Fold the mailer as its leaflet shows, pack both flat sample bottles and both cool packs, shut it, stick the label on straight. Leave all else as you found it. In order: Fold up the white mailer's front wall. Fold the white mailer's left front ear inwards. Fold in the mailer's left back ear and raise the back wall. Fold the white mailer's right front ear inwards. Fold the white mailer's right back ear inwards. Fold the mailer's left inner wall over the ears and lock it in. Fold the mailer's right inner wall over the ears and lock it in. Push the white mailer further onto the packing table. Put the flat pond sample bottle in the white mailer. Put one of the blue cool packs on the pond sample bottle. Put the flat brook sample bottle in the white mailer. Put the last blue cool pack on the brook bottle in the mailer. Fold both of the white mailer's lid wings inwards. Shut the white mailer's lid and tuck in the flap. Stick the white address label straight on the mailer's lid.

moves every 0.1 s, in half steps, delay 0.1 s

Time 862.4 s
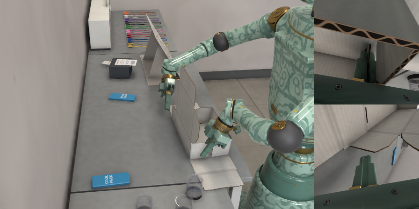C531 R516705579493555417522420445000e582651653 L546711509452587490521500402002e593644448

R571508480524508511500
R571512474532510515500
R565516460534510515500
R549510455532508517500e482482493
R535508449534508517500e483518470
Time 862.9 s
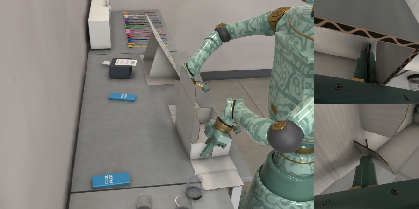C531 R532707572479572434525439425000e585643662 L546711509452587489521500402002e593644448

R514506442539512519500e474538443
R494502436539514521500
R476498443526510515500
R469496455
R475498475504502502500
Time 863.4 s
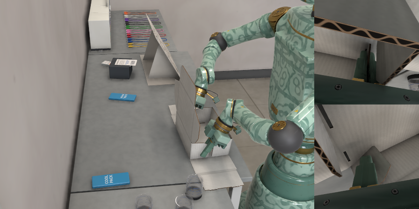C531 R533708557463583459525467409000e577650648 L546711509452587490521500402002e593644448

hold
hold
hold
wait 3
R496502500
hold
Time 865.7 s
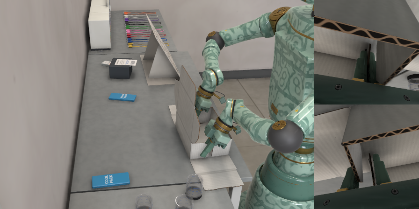C531 R540711568463593493520500402025e572647642 L546711509452587489521500402002e593644448

hold
hold
hold
hold
L502516498502500502516
hold
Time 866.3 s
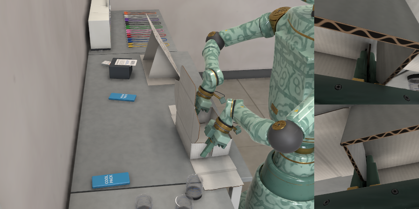C531 R540711568463593493520501402003e572647641 L546711509452587489521500402004e593644448

hold
hold
L514486502500498498500
L538442507502498490500
L558406512504500486500e490448482
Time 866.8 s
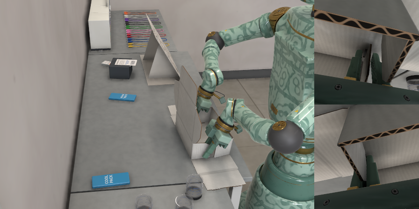C531 R540711568463593493520500402003e572647642 L547711509453588490521500402018e593644448

L572398516504502482500
L587420526503502480500
L605456541503500480500
L599500545502500482482
L573540538502500484500
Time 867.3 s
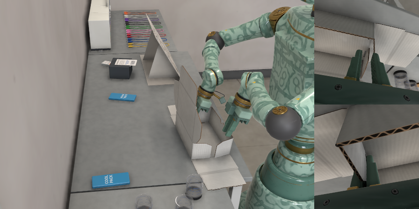C531 R540711568463593493520500402003e572647642 L570690517469595495520501402016e589632447

L535550523502500490500
L500530506
L484510496500500498500
L484502496
L490500498
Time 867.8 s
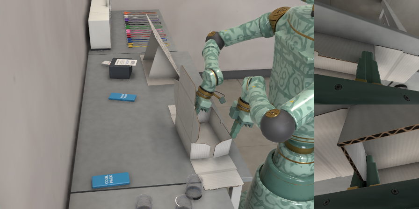C531 R540711568463593493520500402003e572647642 L575698520475597495521500402000e587637451

R502500500
L507486480504500498500
L527462447508500490500
L522454415510502486500
L495466398510502484500
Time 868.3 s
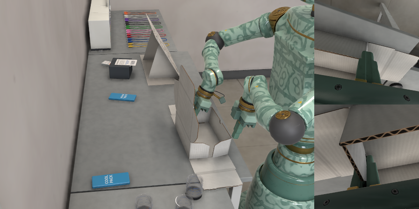C531 R540711568463593493520500402003e572647642 L577693513479598499520503402000e591634444

L469482391510500484500
L455490391510500484500
L449496393510502486500
L443502398510502486500
L454504421508500488500
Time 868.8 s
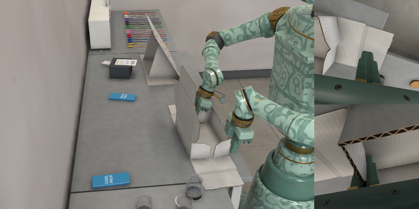C531 R540711568463593493520500402003e572647642 L567690484494599508520509402000e614626424

L477502463
hold
hold
hold
hold
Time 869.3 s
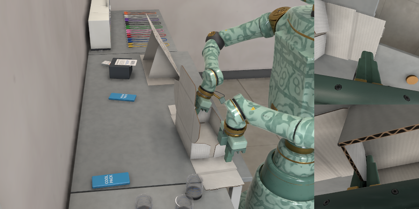C531 R540711568463593493520500402003e572647642 L563690477498599511521511403000e617625422

L477480537492500514500
L452462575485500528500
L441454594483500534500
L438454590483498534500
L430460578485498532500
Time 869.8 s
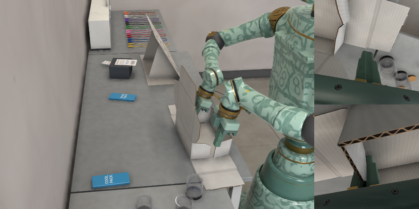C531 R540711568463593493520500402003e572647642 L553683491479598501520505402000e606625428

L418470562487500528500
L403490529492500516500
L406504497498500504500
L482508486506500492500
L566504488512502484500
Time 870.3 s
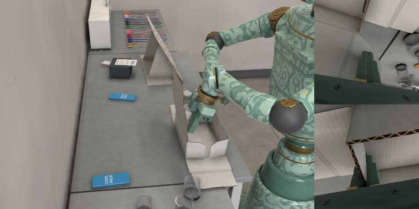C531 R540711568463593493519500402004e572647641 L531679501465593493520500402000e590624443

L601510475513502478500
L599520455513500474500
L582532436511500474500
L568538422511502476500
L562540414513502476500
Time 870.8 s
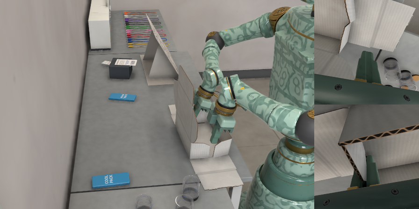C531 R540711568463592493520501402003e572647642 L553684490484599504520507402000e602625431

L554536418511500476500
L535522449506500486500
L512508484502500494500
L502500500500500498500
hold
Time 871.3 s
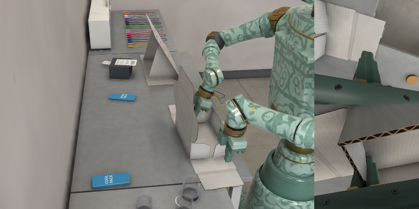C531 R540711568463592493520500402003e572647642 L563690477498599511520511403000e617626422

L502504492502500500500
R500498500494500498500 L505534460512502502500
R500498502486500496500 L510564432522502505500
R500496502484500494500 L509580448530502507500
R500494502484500496500 L504578484534500509500
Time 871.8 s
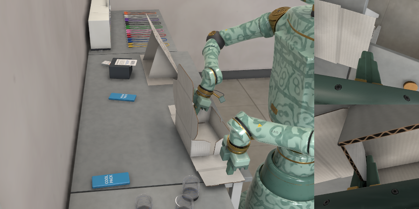C531 R540711568464592487520494402003e573647644 L564700467496597522519522404000e624627419

R500496502490500498500 L496562516536500509500
L493538530536500507500
L493516534536500507500
L495500532536498509500
R502502498504500500500 L495490530536498509500
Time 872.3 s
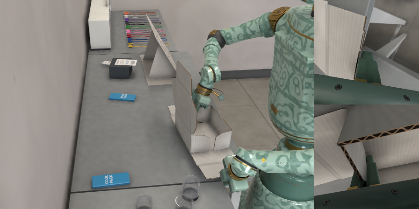C531 R540710569465592482520489403003e575646647 L563711472490584553516554417000e629634419

R502502498512500502500 L495482528536500507500
R502502496516500504500 L495456530534500507500
R500502496514500504500 L495428534528500505500
R500502500510500502500 L493420540516500504500
L491430546506500502520
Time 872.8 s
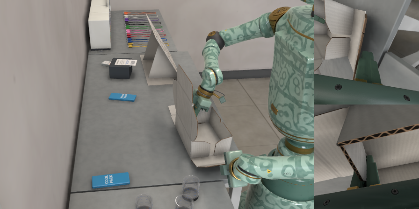C531 R540711568463593490520498402003e573647643 L562702479486566574513575435000e632636419

L491450548
L491466548500502500528
L491478548
L491486552502500500514
L490494558
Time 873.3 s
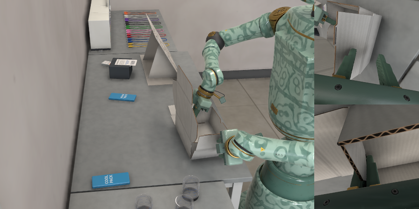C531 R540711568463592492520500402003e572647642 L559690493485564575512577437052e629634419

L490502562500500500504e462510515
L488508564496500500500
L488512564492500498504
L490520556490500498500
L493524544486500498496
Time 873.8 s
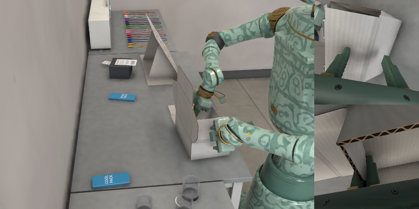C531 R540711568463592492520500402003e572647642 L555691510486567573513574434061e619638424

L497522528476500495500
L500518514464502493495
L502514506456502491500
L502516500450500489496
L498518498446498493500
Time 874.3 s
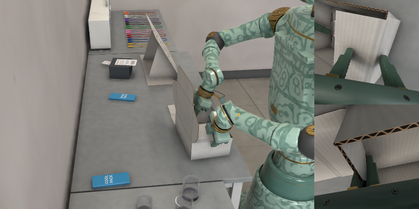C531 R540711568462592492520500402003e572647642 L555696515490583555516556418053e606636431

L494520498446498497495
L492522494448498501500
L488526492450498507495
L484528488454496513500
L484530488462496517494
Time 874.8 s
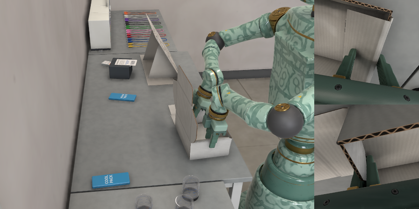C531 R540711568463593493520501402003e572647641 L552701514488599506519508402040e589629445

L484532484471498519500
L484534484477500519500
L486534488487500520500
L486528494495500520500
L492520496498500514500
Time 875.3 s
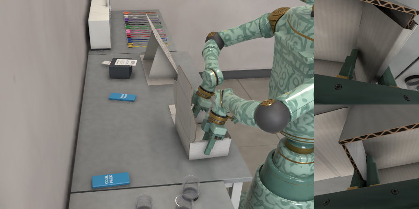C531 R540711568463593493520501402003e572647641 L548709511470594485521491403034e584631454

L498510496500500506466
L502502496504502502500
L502498496508502502500
L500500496510502502500
L500498496514502502500
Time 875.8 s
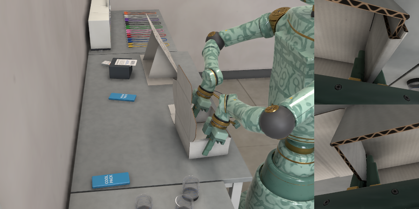C531 R540711568463593493520500402003e572647642 L547710511465593490520497402009e586634451

L502496496520502501500
L502496498522504503500
L502498500506502500500
L502498500490498496500
L500498504492498496500
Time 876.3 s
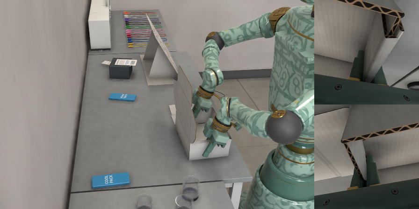C531 R540711568463593494519501402003e572647641 L547710509464593495519502402010e590635446

hold
L502500500
hold
hold
hold
L502498502
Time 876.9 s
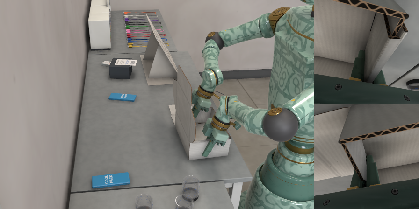C531 R540711568463593493520501402003e572647641 L547710509464593493519500402009e588634449

L502496502
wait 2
L502498502
hold
L502502502500500498507
L502508502494500498500
L502512502490498496500
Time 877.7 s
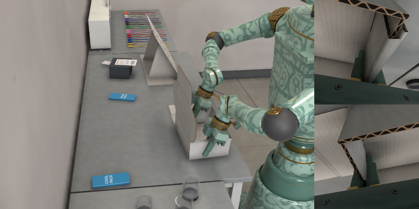C531 R540711568463593493520501402003e572647641 L548710510465593492520499402009e588634449

L502518500488498496507
L500524502490498496510
L500528502492498498504
L500524498
L500528498e494508514
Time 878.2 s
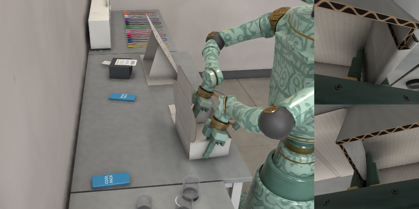C531 R540711568463593493520501402003e572647641 L548712510466593487520494402016e586635452

L500528498e494510514
hold
L498526498
hold
hold
L496528498492498504500
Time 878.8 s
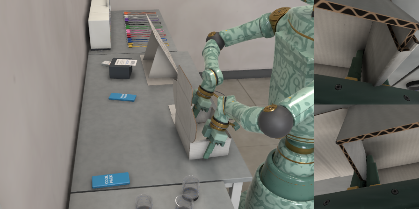C531 R540711568463593493520501402003e572647641 L548713510468594488519494402016e586635453

hold
R498502500500500500500 L498502500500500500500
hold
hold
hold
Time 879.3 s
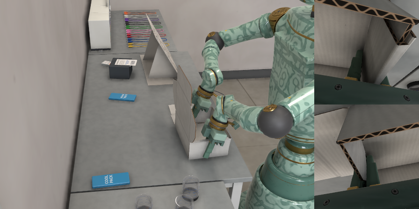C531 R540711568463593493519501402003e572647642 L548713510470595489519495402017e586634452

hold
L496520496490496506500
L496532492486494508500
L496534492488496506500
L498534494490496504500
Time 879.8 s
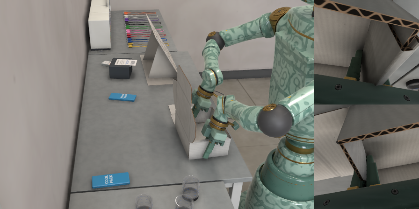C531 R540711568463593493519501402003e572647641 L548713510468594486520492402018e585634453

hold
R498502500 L498502500500500500500
hold
L494502498
R500502500500500500500
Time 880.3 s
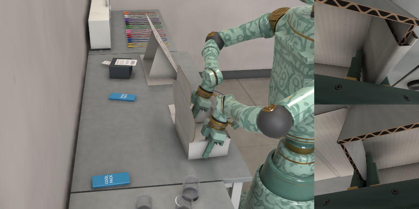C531 R540711568463593494519501402003e572647642 L547712510469594488519494402017e585634453

hold
L498504498496498502491
L496500498498498506491
L494494496500498508493
L494492496504498510494
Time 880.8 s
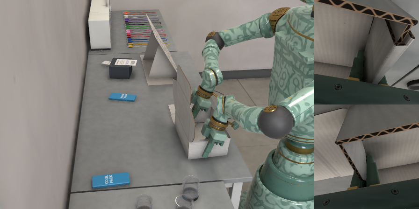C531 R540711568463593494519501402003e572647642 L547712510467594489519496402011e586634452

L496494494508500508495
L498500494504500506495
L498504498496498504495
L498508500494498502495
L498512498494498502500
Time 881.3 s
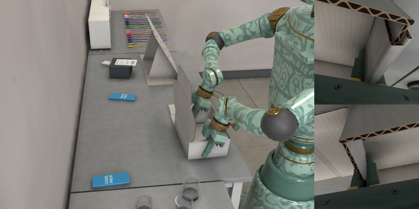C531 R540711568463593494519501402003e572647641 L547712510465593492519499402009e588635450

L498518496492496504500
L498522496490496504500
L498524496
hold
hold
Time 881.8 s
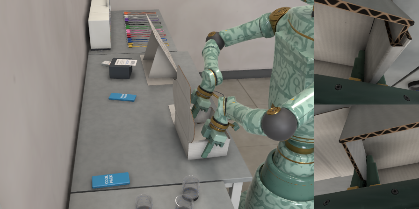C531 R540711568463593494519501402003e572647641 L547712510466594492519498402009e587635450

L500528496490496502505
L500530496488494502500
L500532496486494502500
L500534498486494502505
L500534498
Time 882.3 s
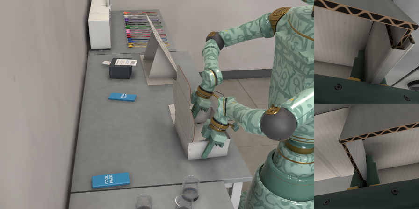C531 R540711568463593494519501402003e572647641 L547713509465593490519497402011e587635451

L500534498
L500534498488494500500
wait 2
L500534498486494500510
L500534498482494500509
L500534498482492500500
